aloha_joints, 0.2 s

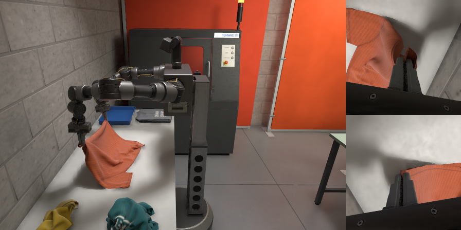R joints 89 11 -117 50 -74 21 41, 621 -225 161, -14 -1 -99, -99 0 14, 2. L joints 108 39 -120 82 -73 16 43, 583 378 282, 0 0 -100, 100 0 0, 3. Torso joints 856. Base. Camera 89 1522 934, -1 -92 -39, -100 1 1
[1.877, 0.680, -2.091, 1.440, -1.276, 0.275, 0.743, 0.03, 1.549, 0.194, -2.050, 0.874, -1.288, 0.372, 0.709, 0.02, 0.856, 0.000, 0.000, 0.000]

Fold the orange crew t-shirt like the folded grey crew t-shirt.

[1.844, 0.695, -2.084, 1.462, -1.240, 0.227, 0.760, 0.00, 1.537, 0.192, -2.054, 0.856, -1.275, 0.378, 0.698, 0.04, 0.856, 0.000, 0.000, 0.000]
